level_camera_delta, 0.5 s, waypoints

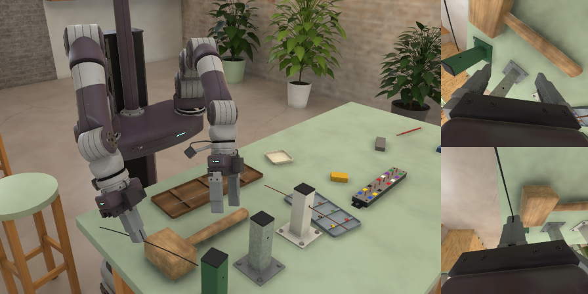R -181 550 655, 34 91 -22, 54 0 84, 2. L 18 530 749, 5 89 -45, 41 39 82, 94. Base. Camera 1491, 0 45 90, 100 -1 0

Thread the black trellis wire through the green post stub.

R511500493500500500502 B500500500
